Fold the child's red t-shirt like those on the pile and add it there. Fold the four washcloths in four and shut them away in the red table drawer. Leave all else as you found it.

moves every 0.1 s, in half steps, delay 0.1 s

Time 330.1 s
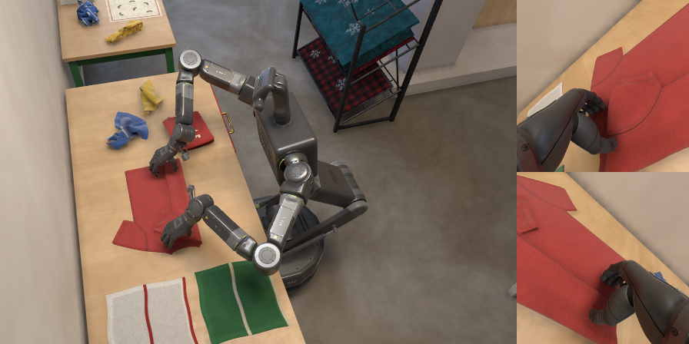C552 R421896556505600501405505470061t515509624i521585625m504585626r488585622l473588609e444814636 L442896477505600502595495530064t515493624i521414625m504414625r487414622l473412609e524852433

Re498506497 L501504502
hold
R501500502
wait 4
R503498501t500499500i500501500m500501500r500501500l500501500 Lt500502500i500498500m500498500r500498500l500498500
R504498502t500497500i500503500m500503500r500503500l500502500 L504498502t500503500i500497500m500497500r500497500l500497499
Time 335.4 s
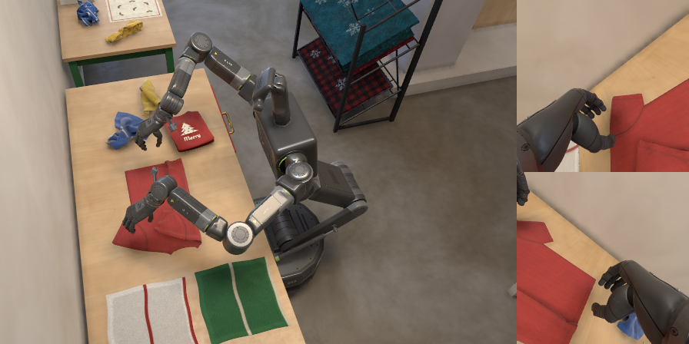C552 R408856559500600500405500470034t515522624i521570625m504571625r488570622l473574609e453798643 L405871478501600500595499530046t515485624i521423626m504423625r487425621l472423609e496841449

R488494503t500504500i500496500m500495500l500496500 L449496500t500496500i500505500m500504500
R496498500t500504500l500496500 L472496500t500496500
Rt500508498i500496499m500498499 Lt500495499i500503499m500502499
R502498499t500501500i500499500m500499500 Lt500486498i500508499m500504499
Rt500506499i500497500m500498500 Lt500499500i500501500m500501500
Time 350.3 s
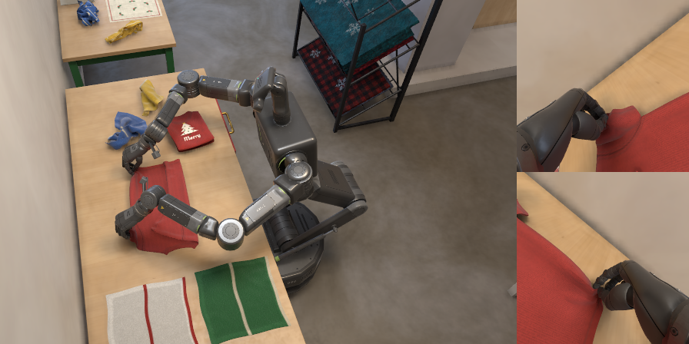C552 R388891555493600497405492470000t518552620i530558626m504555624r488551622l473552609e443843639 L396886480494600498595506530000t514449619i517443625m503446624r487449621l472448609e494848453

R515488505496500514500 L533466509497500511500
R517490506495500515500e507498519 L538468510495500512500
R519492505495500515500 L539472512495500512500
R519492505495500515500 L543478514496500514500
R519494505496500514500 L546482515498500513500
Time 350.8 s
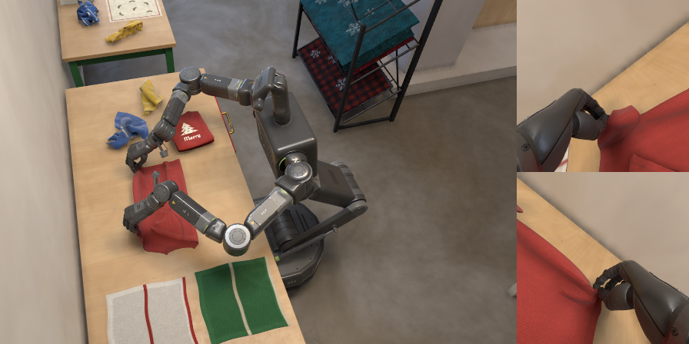C552 R392889556481598494407480471000t518552620i530558626m504555624r488550622l473552609e444843644 L404879482484599495594517529000t514449619i517443625m503446624r487449621l472448609e500848447

R520496507496500514500 L548486514496500514500
R520496507496500514500 L549488516495500512500
R522498506496500514500 L549494516495500512500
R519500505496500514500 L549502516497500511500e527506482
R519504505495500512500 L548510514497500511500
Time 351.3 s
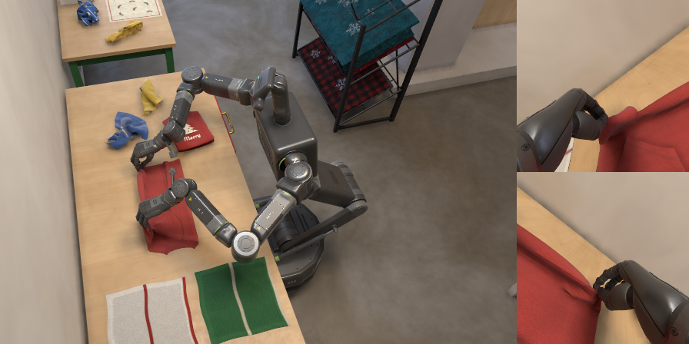C552 R396889557469595491410468472000t518552620i530558626m504555624r488550622l473552609e446846648 L415877486473596491592528529000t514449619i517443625m503446624r487449621l472448609e507850442

R519506505495500512500 L546516515497500511500
R517506506497500511500 L543522514495500512500
R517508506497500511500 L542524513495500512500
R516508507495500512500 L539526512497500511500
R517508506495500512500 L538528513496500509500
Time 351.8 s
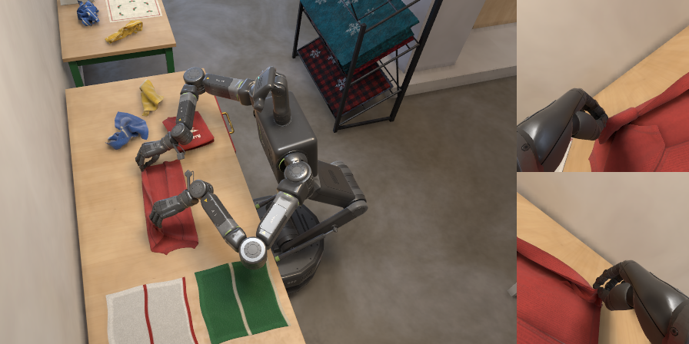C552 R400891559460591488413458473000t518552620i530557626m504555624r488550622l473552609e448850651 L425882489464592489588538528000t514449619i517443625m503446624r487449621l472448609e514855439

R516510504495500512500 L535532512496500509500
R515510503497500511500 L531534510496500509500
R511510503499500510500 L526532508498500508500e517518497
R509506504498500508500 L519524505499500505500
hold
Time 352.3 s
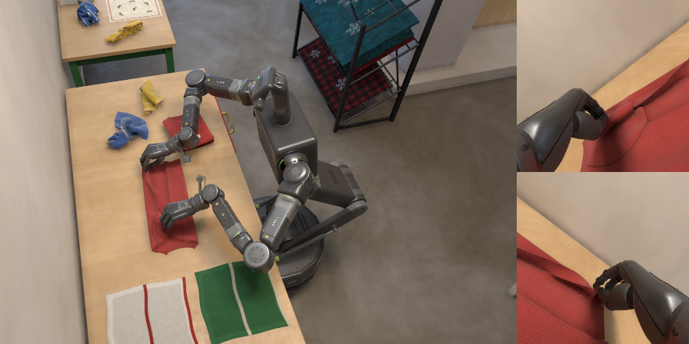C552 R402893559453587485417450474000t518552620i530557626m504555624r488550622l473552609e450854652 L432890491457589486585545527000t514449619i517443625m503446624r487449621l472448609e518860438

R503500501
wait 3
R503498501 L503498501
hold
hold
R506498503 L503498501
R512498505 L505498501
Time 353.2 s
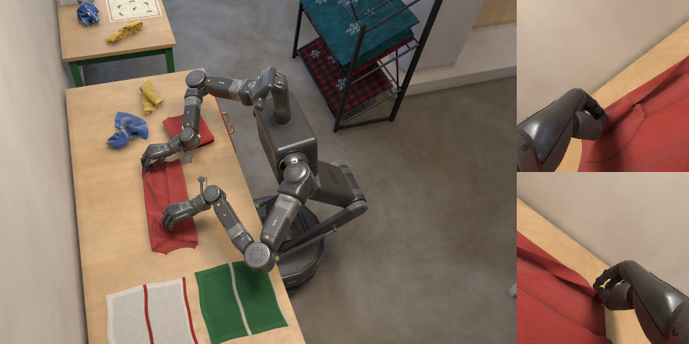C552 R403893559452586485418450474000t518552620i530557626m504555624r488550622l473552609e450854652 L432891491457589486585545527000t514449619i517443625m503446624r487449621l472448609e518860438

R520498507 L511498503
R523496507e501496506 L512498505
R520494507502500499500 L509498504
R514494504502500496500i490479491 L505498501501500497500t505479488
R508496502503500489500t501515492i490483493m500493497r500502500l500502500 L503496501502500492500t504487493i503517493m501506497r500498500l500498500
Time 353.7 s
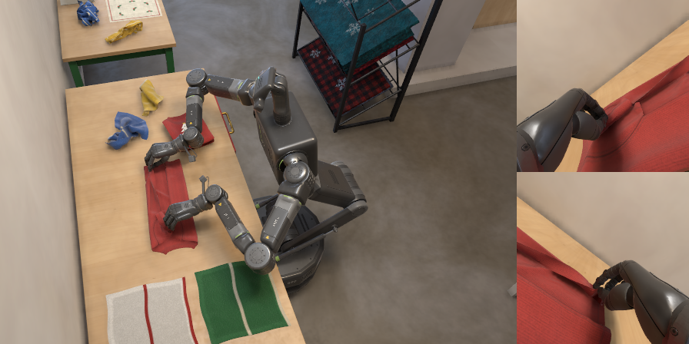C552 R407893561453587485417451474000t518552620i529558626m504555624r488550622l473552609e451853654 L434891492458590486585545527000t514449619i517443625m503446624r487449621l472448609e519861438

R503496501504500484500t499498500i493491496m500499499r500505500l499505500 L500494500505500488500t502503501i503508497m501500499r500494500l500494500
R500494500505500481500t498483505i496500499m500505501r500508500l498509500 L500494500505500485500t501517505i502497500m501494501r500492500l500493500
R500494500505500481500t498483505i498498499m501504501l500506500 L500494500504500484500t500517506i499497500m500495501l500494500
R500492500505500481500t498478504i498503499m501508501r500508500l500507500 L500492500504500484500t501520505i500492500m500491501r500492500l500493500
R500492500507498480500t499491501i499501499m500503500r500503500l501502500 L499490498506500483500t500507501i500496500m500497500r500496500l500495500
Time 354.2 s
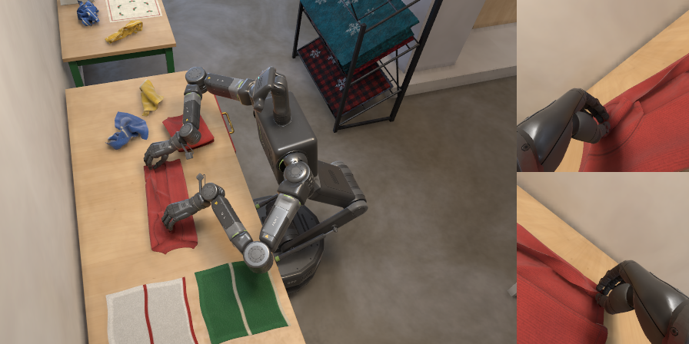C552 R407893561465593489411463472006t515537624i521558626m504558625r488558622l472560609e450851653 L434890492468594489590534528007t515463624i521442625m504441625r487442621l472440609e517859438

R499492498507498480500t500493500i500506500m500506500r500506500l500506500 L499490498506500483500t500507500i500493500m500494500r500493500l500493500
R498492497508500479500t501500500i500503500m500502500r500502500l500503500 L497492499508500482500t500501500i500498501m500498501r500498500l500497500
R496494498509500476500t500497500i500506500m500505500r500505500l500506500e487474482 L493492500507500477500t500504500i500495500m500495500r500495500l500495500e480478505
R491492496509500472500t500499500i500502500m500502500l500503500 L486492496507500473500i500498500m500498500r500497500l500497500e473474509
R488492495508500470500t500496500i500504500m500504500r500505500l500505500 L481490495508500470500t500504500i500496500m500496500r500496500l500496500
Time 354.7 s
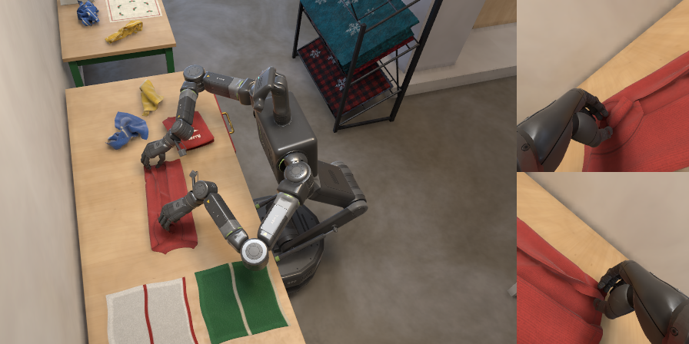C552 R407892561484599495406483470022t515529625i521565625m504565625r488565622l472567609e448846650 L433889491484599495594516530022t515472624i521435625m504434625r487434621l472432609e514855439

R487492494509500472500t500498500m500502500r500502500l500502500 L478492494509500472500t500502500i500498500m500498500
R488492495507500477500t500497500i500503500m500503500r500503500l500503500 L479492496507500477500t500503500i500497500m500498500r500498500l500498500
R493492495506500483500t500498500 L485494497506500483500m500499500
R496494498 L493494500i500499500l500499500
hold
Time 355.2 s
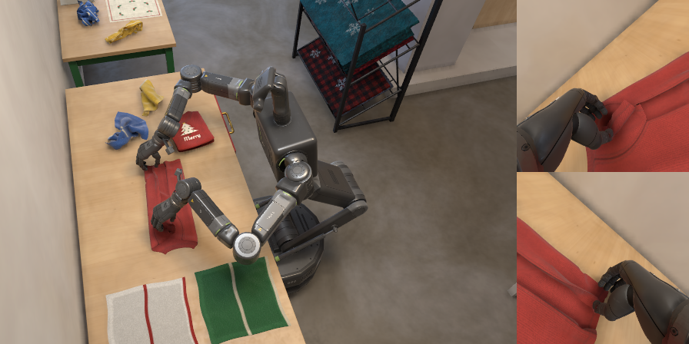C552 R405891560504600501405504470029t515525624i521569625m504569625r488570622l472572609e445842645 L429888491505600501595495530030t515475624i521431625m504431625r487431621l472429609e507851442

R501498502500500500500 L503498501500500500500
hold
R501498502
R502498499502500499500 L495498503
R502498496502500496500 L481498507501500497500
R500500493502500492500 L470500513502500492500
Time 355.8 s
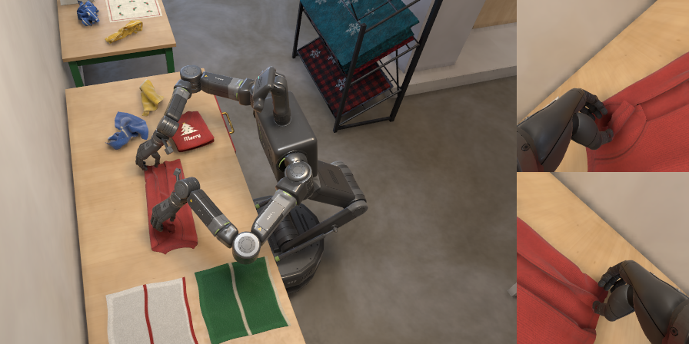C552 R405891560505600502405505470029t515525624i521569625m504569625r488570622l472572609e444841644 L428888491505600502595494530030t515476624i521431625m504431625r487430621l472428609e505851443

R499502491501500490500 L462504515503500489500
R502506492503500489500 L468510516504500491500
R508510493 L482516513503500494500
R510510497502500496500 L501518509
R512508497 L510516506
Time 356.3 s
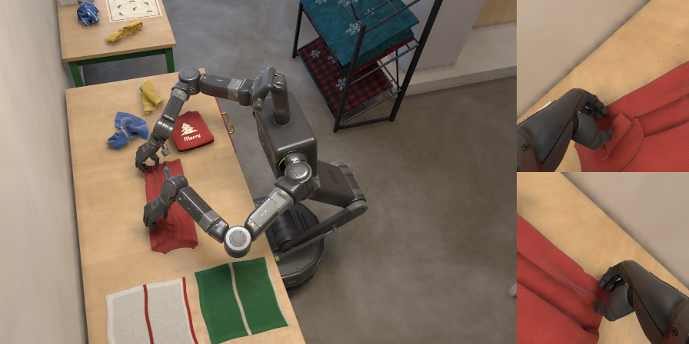C552 R405892558512599504405513470029t515525624i521569625m504569625r488570622l472572609e443841641 L421890494513599504595487530030t515476624i521431625m504431625r487430621l472428609e499851448

R516504500 L519510505500500500500
R518502503 L526504501
R517500506 L535500500
R517498506 L540498497e521496481
R517496506 L546498499
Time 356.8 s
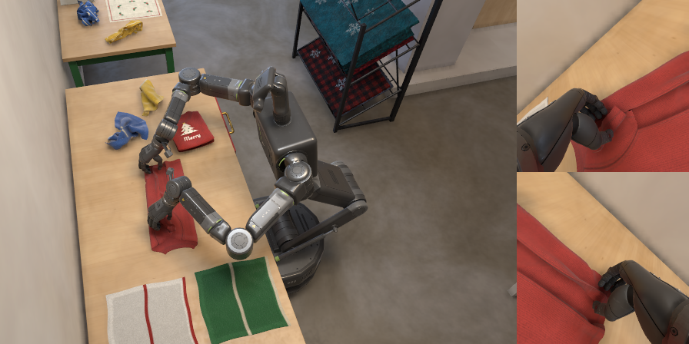C552 R409894558513599504406513470029t515525624i521569625m504569625r488570622l472572609e444842642 L427893495513599504594486530030t515476624i521431625m504431625r487430621l472428609e503852446

R519496505 L546496496
R519498505 L546498499
R519498505 L543498498
R517498506 L541498499
R517498506 L539498500
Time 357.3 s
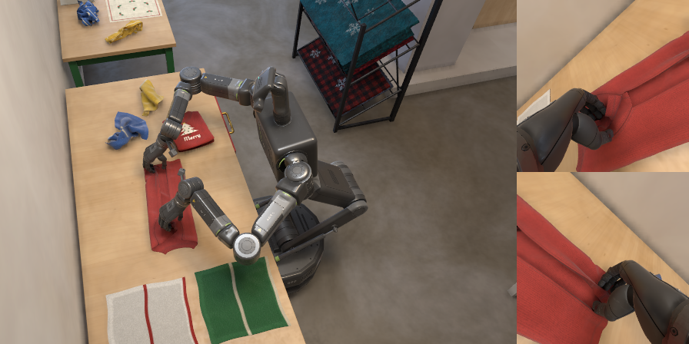C552 R413894560513599504406513470029t515525624i521569625m504569625r488570622l472572609e444843644 L438893494513599504594486530030t515476624i521431625m504431625r487430621l472428609e509853441

R517498506e501494506 L538498501
R516498504 L539498503
R516496504 L540498502
R517498506 L540496502
R517498506 L539496500
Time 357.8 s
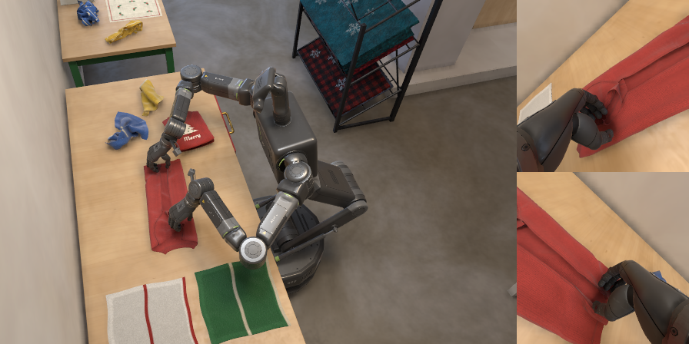C552 R417894561513599504406513470029t515525624i521569625m504569625r488570622l472572609e445842646 L447893495513599504594486530030t515476624i521431625m504431625r487430621l472428609e514853438

R517498506 L539496500e521492488
R521488504 L544492500
R524474502 L547480501
R527458498 L545464497
R527446496499500503500 L534452494499500503500
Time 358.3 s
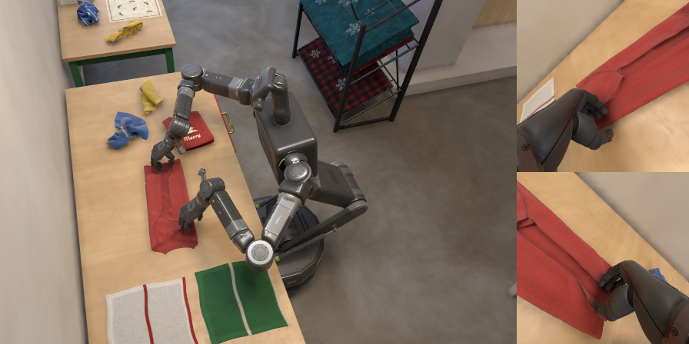C552 R421892562513599504406513470029t515525624i521569625m504569625r488570622l472572609e445841647 L456891495513599504594486530030t515476624i521431625m504431625r487430621l472428609e518851435

R527438491497500506500 L523446491499500505500
R530438487496500509500 L513442490496500509500
R529438483495500512500 L505438488495500512500
R531436477496500514500e490464476 L499436487495500512500
R527440475496500514500 L496440486495500512500
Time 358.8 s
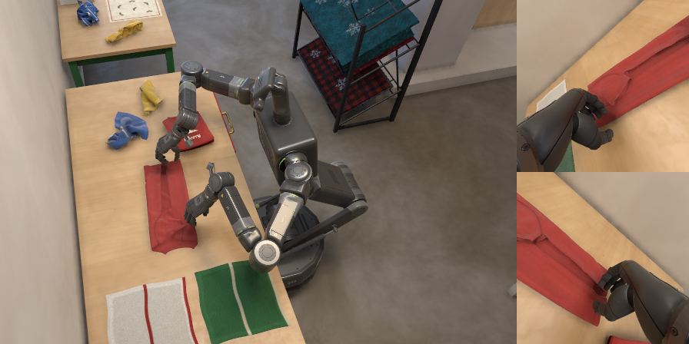C552 R427878559507600502405507470029t515525624i521569625m504569625r488570622l472572609e444836645 L461878492507600502595493530030t515476624i521431625m504431625r487430621l472428609e522846433

R522450478 L496450489496500509500
R514468485499500505500 L496466493499500505500e503480498
R508484493 L496482498499500503500
L500494500
hold
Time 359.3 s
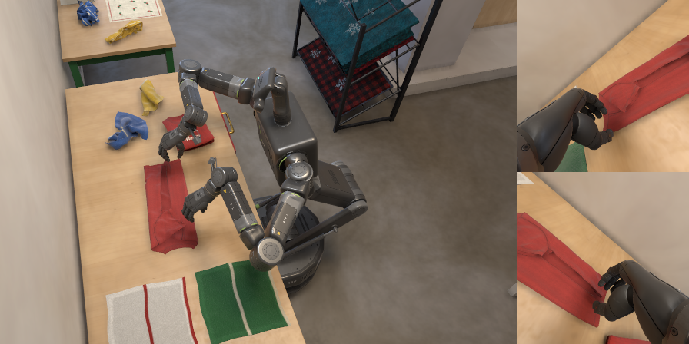C552 R431868554499600500405499470029t515525624i521569625m504569625r488570622l472572609e443829640 L459868490500600500595500530030t515476624i521431625m504431625r487430621l472428609e523841432

hold
B501500500
B509503500
B520508500
B529512501
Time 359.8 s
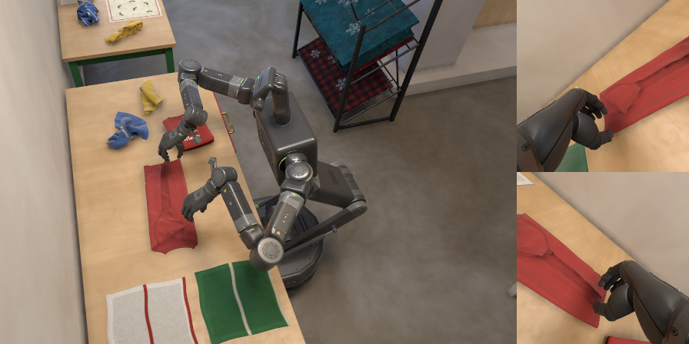C552 R430867554499600500405499470029t515525624i521569625m504569625r488570622l472572609e442830639 L458868489500600499595501530030t515476624i521431625m504431625r487430621l472428609e522841431

B527512501
B516507501
hold
hold
hold
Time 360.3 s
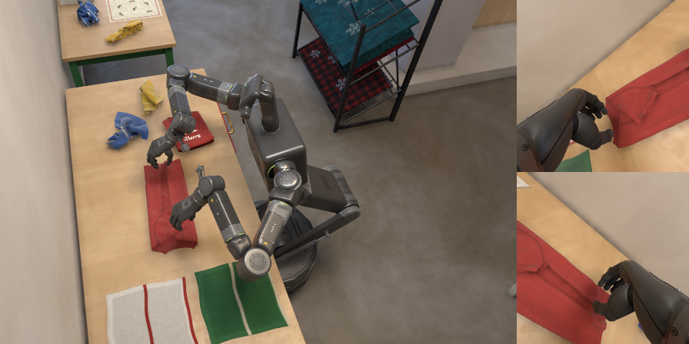C552 R423868546499600500405499469029t515525624i521569625m504569625r488570622l472572609e433829632 L451868482500600500595500530030t515476624i521431625m504431625r487430621l472428609e514841424

hold
hold
hold
hold
hold
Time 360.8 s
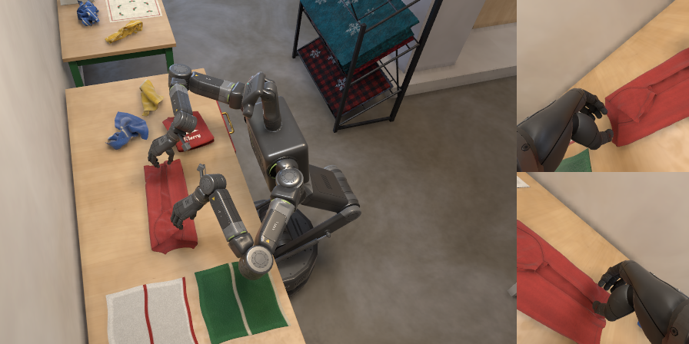C552 R422868546500600500405500469029t515525624i521569625m504569625r488570622l472572609e433830632 L450869482500600500595500530030t515476624i521431625m504431625r487430621l472428609e514841424

hold
hold
R502500487500494500500t500499500i500501500 L502500499500508500500
R503504473502486499500m500501500r500501500l501501500 L503502498501516502500i500499500m500499500r500499500l500499500
R503506454502476499500i500501500 L506506494502526503500
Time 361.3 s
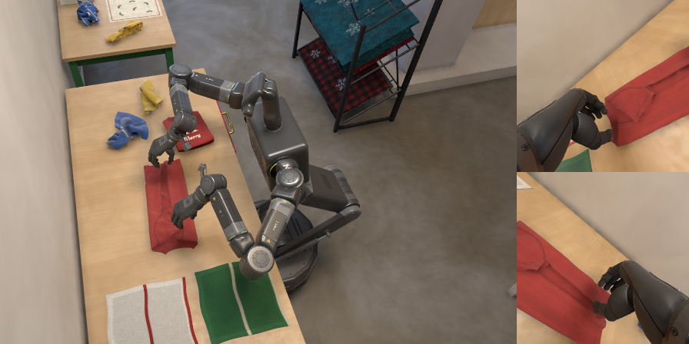C552 R422868545500600500406500467030t515524624i521569625m504569625r488570622l472572609e433830632 L451868482500600500596500527030t515476624i521431625m504431625r487430621l472428609e515841424

R503508442503468498500t500498500i500501500m500502500r500501500l500502500 L508508493502534503500t500501500m500499500r500499500l500499500
R504510435503464498500i500501500m500501500 L507510492502538503500m500499500
R505510432502464499500i500502500m500501500r500501500 L506510494502540503500i500499500m500499500r500499500l500499500
R504510435502464499500 L505510493502540503500t500501500
R504510435502464499500t500499500m500501500r500502500l500501500e493504456 L508510493502540503500m500499500r500499500l500499500
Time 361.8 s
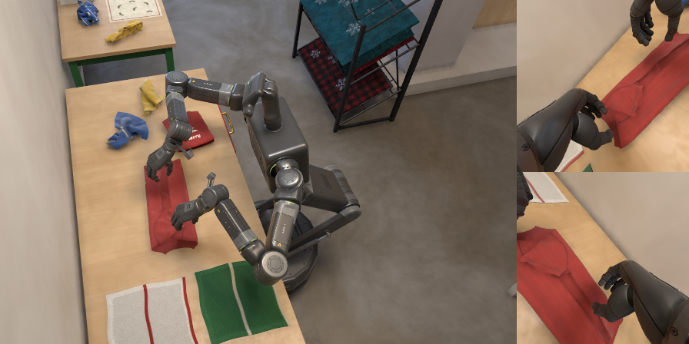C552 R423871530501600503418502443034t515523624i521571625m504571625r487571622l472574609e431832622 L452871480498600502600502498032t515476624i521429625m504429625r487429621l472427609e526843421

R504510435502464499500m500501500e493502453 L508510493502538503500t500501500
R504510435502466499500t500498500i500501500m500502500l500502500 L508510493502538503500t500501500i500499500m500499500r500499500l500499500
R504510435502466499500 L506510494503540505500
R504510435502464499500i500502500r500501499 L506510494503540505500t500501500m500499500l500499500
R504508435502464499500i500501500m500501500 L506510494502540503500
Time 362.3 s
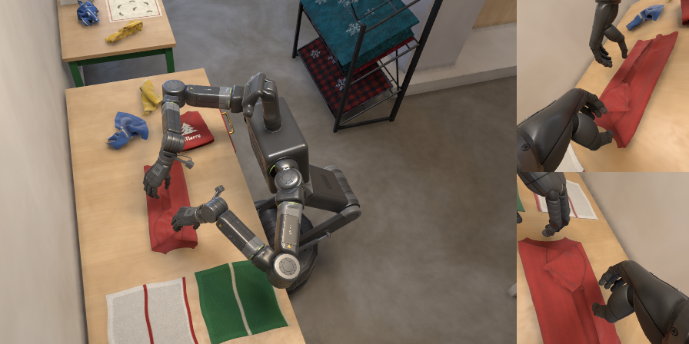C552 R424874512501600506441506419037t514521624i521573625m504573625r487573622l472576609e429834608 L453874478495600505592506462035t515478624i521428625m504428626r487428621l472426609e538844419

R504510435503464498500t501498500i500501500m500501500r500502500l500501500 L505508493502538503500t500502500i500499500m500499500r500499500l500499500
R505510437502466496500i500501500 L505508493502538503500
R505510437501464497500m500501500l500502500 L505508493502538503500l500499500
R505508437502464499500t500499500i500501500m500501500r500501500 L506510494502540503500e504502500
R504510435502464499500t500499500i500501500m500502500r500501500 L506510494502540503500i500499500m500499500r500499500l500499500e498502501
